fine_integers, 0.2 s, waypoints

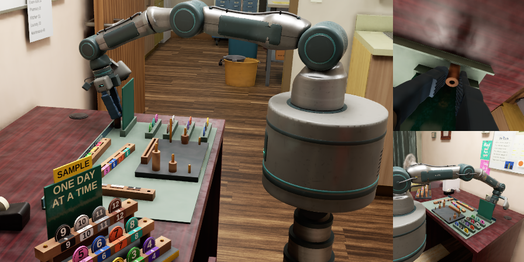R 713 -84 53, -32 -7 -94, 19 -98 0, 21. Base. Camera -34 1436 616, 27 -90 -35, -95 -30 3
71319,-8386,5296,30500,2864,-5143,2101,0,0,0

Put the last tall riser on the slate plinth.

71289,-8436,5543,30492,2859,-5123,12,5,-17,-2
